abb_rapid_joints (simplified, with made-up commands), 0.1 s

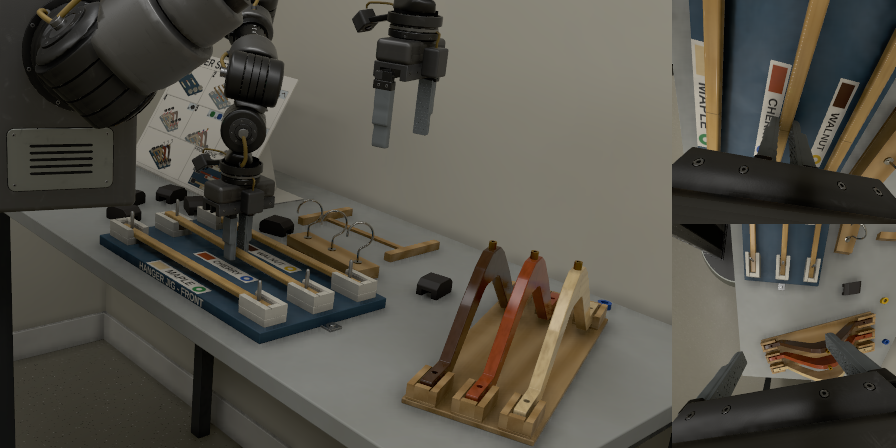R joints 135 29 -118 113 -70 34 -132, 471 -220 1133, 0 0 -100, 84 54 0, 110. L joints 95 9 -113 124 -69 -8 128, 374 90 863, 0 1 -100, 96 26 0, 15. Torso joints 732. Base. Camera -139 -1176 1359, 46 84 -30, 89 -45 9
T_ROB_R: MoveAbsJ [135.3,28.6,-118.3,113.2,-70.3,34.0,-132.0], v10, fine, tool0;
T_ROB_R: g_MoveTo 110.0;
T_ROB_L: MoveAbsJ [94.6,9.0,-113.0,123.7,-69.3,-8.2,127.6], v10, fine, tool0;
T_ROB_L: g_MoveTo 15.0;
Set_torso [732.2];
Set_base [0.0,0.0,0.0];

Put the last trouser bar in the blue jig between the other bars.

T_ROB_L: MoveAbsJ [93.7,9.2,-113.3,123.4,-69.0,-9.3,127.2], v40, fine, tool0;
T_ROB_L: g_MoveTo 0.0;
